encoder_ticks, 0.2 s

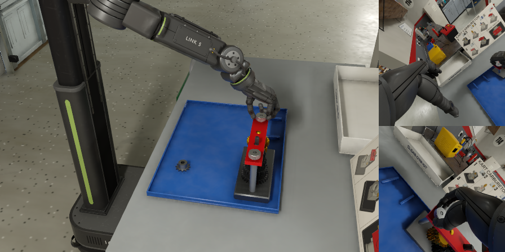R joints 88 54 -122 81 71 -23 33, 598 -335 150, 0 0 -100, 98 20 0, 25, tips 12 20 104, 20 57 106, 6 58 105, -8 34 56, -18 33 50. L joints 135 0 -112 88 -81 68 -95, 500 -102 486, 0 0 -100, -100 0 0, 81, tips 13 10 103, 18 -89 104, 3 -90 105, -11 -90 102, -24 -88 86. Torso joints 886. Base. Camera 644 -1302 797, -20 79 -58, 98 22 -4
3053,2666,660,2972,2857,1792,2429,25,12,20,104,20,57,106,6,58,105,-8,34,56,-18,33,50,3585,2043,769,3049,1132,2822,966,81,13,10,103,18,-89,104,3,-90,105,-11,-90,102,-24,-88,86,886,0,0,2048

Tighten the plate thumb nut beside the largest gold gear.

3053,2666,660,2972,2857,1791,2429,20,14,27,103,19,54,105,6,56,104,-8,34,55,-18,33,49,3585,2043,769,3049,1132,2822,966,81,13,10,103,18,-89,104,3,-90,105,-11,-90,102,-24,-88,86,886,0,0,2048
